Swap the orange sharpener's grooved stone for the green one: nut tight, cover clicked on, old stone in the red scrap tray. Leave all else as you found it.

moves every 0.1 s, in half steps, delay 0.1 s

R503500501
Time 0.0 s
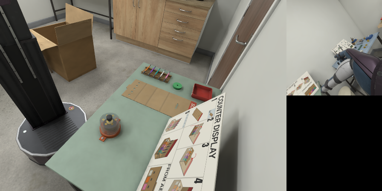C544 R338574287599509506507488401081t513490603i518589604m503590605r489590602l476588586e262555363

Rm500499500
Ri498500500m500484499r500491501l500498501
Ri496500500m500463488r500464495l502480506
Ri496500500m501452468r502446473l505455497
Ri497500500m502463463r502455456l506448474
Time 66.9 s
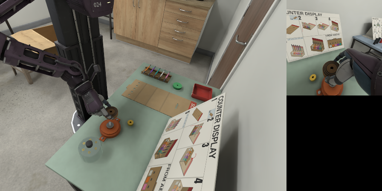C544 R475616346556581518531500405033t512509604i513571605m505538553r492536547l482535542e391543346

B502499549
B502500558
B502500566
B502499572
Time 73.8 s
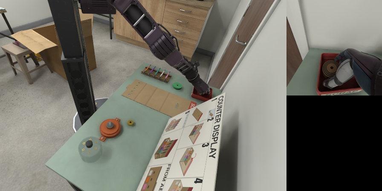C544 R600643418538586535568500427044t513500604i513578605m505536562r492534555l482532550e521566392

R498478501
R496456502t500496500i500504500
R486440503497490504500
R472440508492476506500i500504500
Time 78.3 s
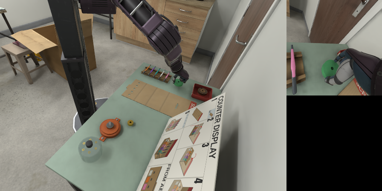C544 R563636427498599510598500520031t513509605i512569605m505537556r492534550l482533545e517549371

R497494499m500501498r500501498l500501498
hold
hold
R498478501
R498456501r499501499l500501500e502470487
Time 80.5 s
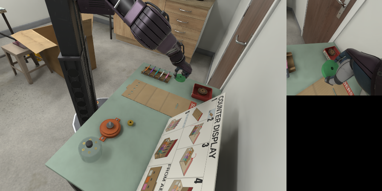C544 R557616409499599510600500507032t513509605i512569605m505538553r491535547l482535543e504537356

B498501428
B498502424
B498502420
B498502418
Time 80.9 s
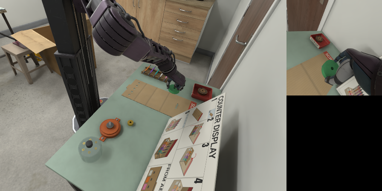C544 R543616385501599510599500485032t513509605i512569605m505538553r491535547l482535543e481537345

B498501416
B498501416
B498502418
B498502421
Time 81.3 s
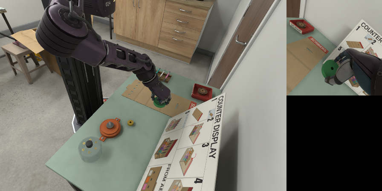C544 R523616362504599510593500462032t513509605i512569605m505538553r491535547l482535543e453537337

B498501426
B498501433
B498501439
B499501446
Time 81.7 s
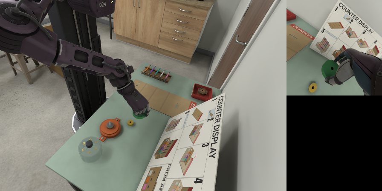C544 R501616346506599509583500444032t513509605i512569605m505538553r491535547l482535543e427537337

B499501456
B499501465
B499501476
B500500486
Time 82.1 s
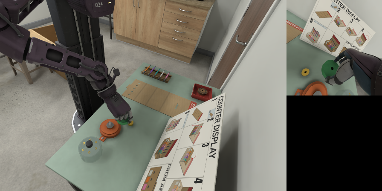C544 R487616340507599508575500434032t513509605i512569605m505538553r491535547l482535543e410537339

hold
hold
hold
hold
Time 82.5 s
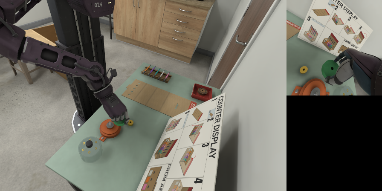C544 R485616339507599508574500433032t513509605i512569605m505538553r491535547l482535543e407537340

hold
R490502507500512500500
R480506513500526500500
R472508519500538500500
R470508520499542498500
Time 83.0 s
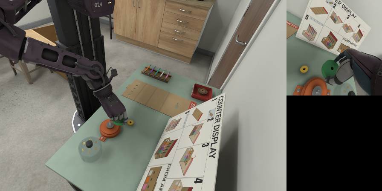C544 R483617340507599507569500427032t513509605i512569605m505538553r491535547l482535543e407538340

R469510523498544501500
R468514521498544501500
R470526520500542500500
R473538518500536500500
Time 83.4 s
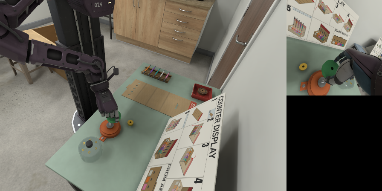C544 R478618343509599505548500412032t513509605i512569605m505538553r491535547l482535543e406543342

R482544514500524500500e519528506
R494540505
R499526503
hold
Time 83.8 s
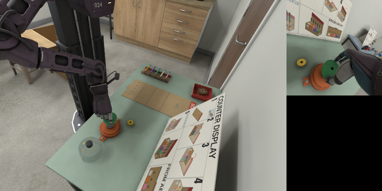C544 R473627346511599503529500404032t513509605i512569605m505538553r491535547l482535543e409548343

hold
R501498502501502502500
hold
hold
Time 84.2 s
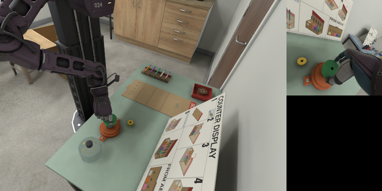C544 R473628346510599503528500404032t513509605i512569605m505538553r491535547l482535543e410549343

hold
R498500501t500516498r500501500
R497500499
R497504499
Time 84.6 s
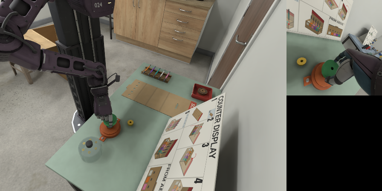C544 R473628346510599503528500404032t512509605i512569605m505538553r491536547l482535543e410549343

R500508500
R501510502
R501508502
R499506503
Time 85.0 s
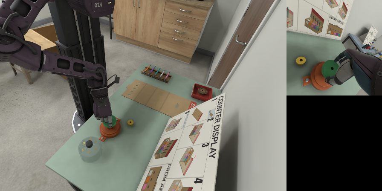C544 R473630345510599503528500404032t512509605i513569605m505538553r491536547l482535543e410549343

R499504503
R501502502
hold
hold
hold
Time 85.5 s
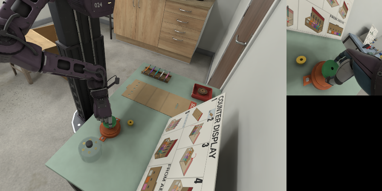C544 R473631345510599503528500404032t512509605i513569605m505538553r491536547l482535543e410550344

R499510503
R499522503
R501526502
R500520500
R501510502
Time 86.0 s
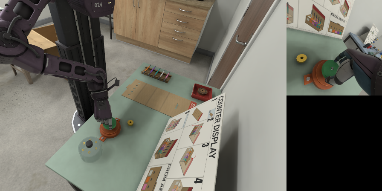C544 R473634345510599503528500404032t512509605i513569605m505538553r491536547l482535543e411552344

Rt501512499i501488499
Rt500504500i500496500
Rt500499500i500501500
Rt500497500i500503500
Rt500495500i500505500
Rt501490500i500510500m500499504r500498502l501498502
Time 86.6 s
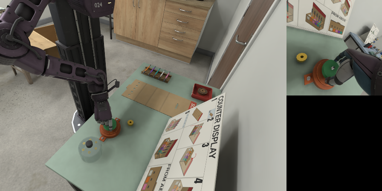C544 R473636345510599503528500404035t512507605i512572605m505538553r491536547l482535543e411553344

R501500502t501492500i500508500m500499506r500497503l500499502
Ri500504500m500499506r500498505l500498505
Rm500500505l500499503
Rm500500504l500500501
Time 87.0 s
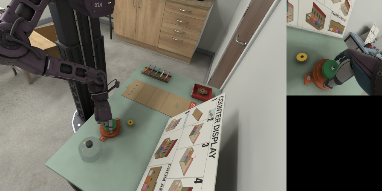C544 R473636345510599503528500404047t512499605i512580606m505536559r491534551l482533546e411553344

Rr500500502l501500501
hold
Rt500501500r500500502
Rr500500502l500500501
R500488500l500500501
R498468501l500500501
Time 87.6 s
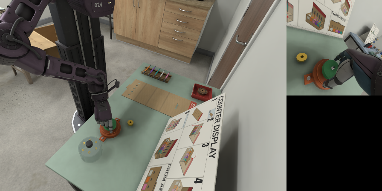C544 R473636345510599503528500404047t513499605i512580606m505536562r492534554l482533548e411553344

R504458503498484501500t500511500i500489500r500500501l500500502
R515464508498458501500e486466489
R526480511499436503500t500510500i500490500e488466490
R532490513497422504500t500502500i500499500e493468490
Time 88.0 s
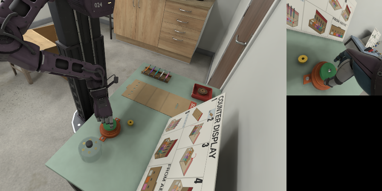C544 R474630346509600504539500408035t513506605i512572606m505536562r492534555l482533550e409549343

R532498515497416504500t501507499i501494499m500500498r500500498l501500498e498474492
R532500515496414502500t500498500i500498500m500501500r500501500l501500500e506474490
R532500515496414502500t500505499i501492499m500500499r500500499l500500499e517472489
R534500514496414502500t500498500i500502500m500500501r500500501l500500501e534468487
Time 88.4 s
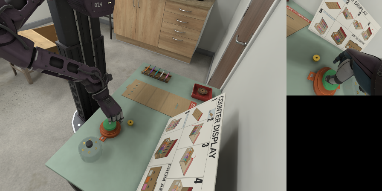C544 R480629348504600505581500442026t513513604i513566605m505537561r492534555l482533549e409543341

R535500516496412502500e555460485
R535498516497414499500t500498500e576454485
R534500514497414499500
R532506515496414500500
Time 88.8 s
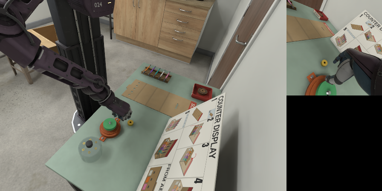C544 R486629351501600504600500497028t513511604i513567605m505537562r492534555l482533550e419536339

R532512515496416500500
R531516516497420499500
R525516514497432499500e567516517
R517514511497448499500e539522514
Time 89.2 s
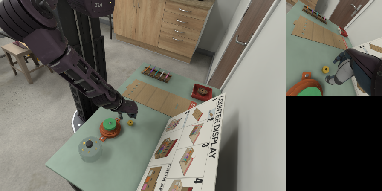C544 R492631353500600501586500551029t513511604i513568605m505537562r492534556l482533550e438532340

R509508509499468498500e515520508
R505502504500484500500
hold
hold
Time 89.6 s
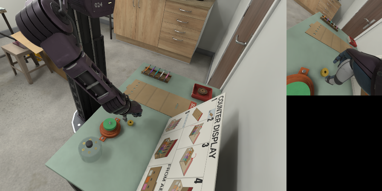C544 R495633354500600500570500572029t513511604i513568605m505537562r492534556l482533550e443535342

hold
R499516503
R499532503t500501500i500499500e492538506
R501540502t500506500i500495500r500500499l500500499e491550509
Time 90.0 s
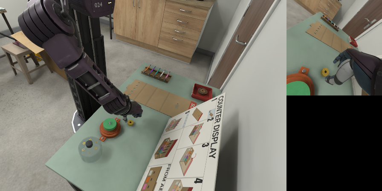C544 R495635354500600500569500572029t513511604i513568605m505537562r492534556l482533550e444536342

R501538502t500504500i500497500r500501500l500499500e492548511
R501536502t500506500i500495500r500500499l500500499e495542512
R499530503t500499500i500499500r500500501l500500501
R499518503t500499500
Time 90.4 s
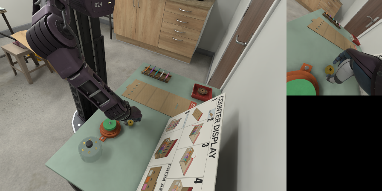C544 R495642354500600500569500572022t513516604i513563605m505537562r492534555l482533550e443545344

Ri500501500
hold
R499500503t500505500i500495500l500500499
Ri500495500
hold
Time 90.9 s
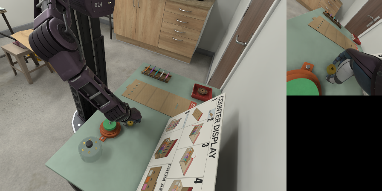C544 R495644354500600500570500572023t513515604i513563605m505537562r492534556l482533551e443547345

Rt500504500i500495500
Rt500503500i500495500
Rt500503500
Rt500501500i500498500
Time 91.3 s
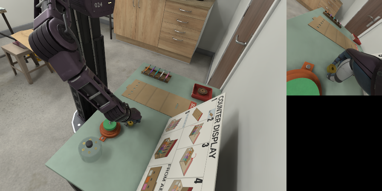C544 R495644354500600500570500572015t513520604i513557606m505537562r492534556l482533550e443547345

Rt500507499i500493498m500500499r500500498
Rt501513497i502487496m500500497l501500498
Rt501515496i502485495r500500497
R501496502t501516496i502485496m500500497
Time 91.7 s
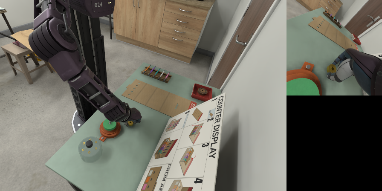C544 R495644354500600500570500572013t513521605i513556605m505537561r492534555l482533549e443547345

R501486502m500500497r500500498l501500498
R501474502r500500498e484482490
R496462500m500500497r500500498l500500498e479472486
R491456500
